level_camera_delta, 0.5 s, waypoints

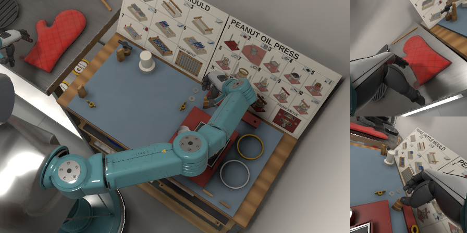R 108 1250 610, -26 97 -4, -23 -3 97, 19, tips 15 30 124, 24 64 125, 7 64 126. L -585 1266 787, 0 100 0, -42 0 -91, 96, tips 15 12 123, 21 -106 124, 4 -106 125. Base. Camera 1387, -1 92 38, 100 1 0

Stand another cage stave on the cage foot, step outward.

R503547502500501500500t499499500i500500500m500500500 L500499500500500500500t500500500m500500500 B500500500
